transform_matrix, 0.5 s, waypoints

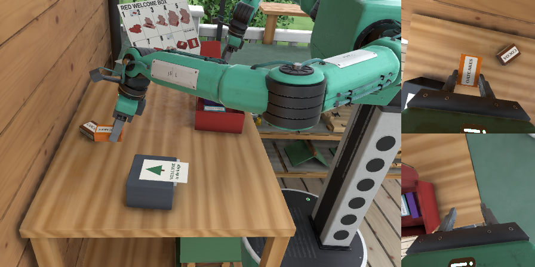R 432 -292 106, 26 0 -97, -1 -100 0, 60. L 756 284 112, 35 3 -94, 7 -100 0, 48. Base. Camera 571 1011 605, -5 -83 -55, -100 0 8
right matrix: 0.966 -0.005 0.259 0.432 -0.006 -1.000 0.003 -0.292 0.259 -0.005 -0.966 0.106; gripper: 0.060
left matrix: 0.933 0.075 0.351 0.756 0.070 -0.997 0.025 0.284 0.352 0.001 -0.936 0.112; gripper: 0.048
base: 0.000 0.000 0.000

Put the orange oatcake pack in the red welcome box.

right matrix: 0.966 -0.005 0.259 0.432 -0.006 -1.000 0.003 -0.291 0.259 -0.005 -0.966 0.106
left matrix: 0.951 0.040 0.305 0.571 0.037 -0.999 0.016 0.269 0.306 -0.004 -0.952 0.121; gripper: 0.038
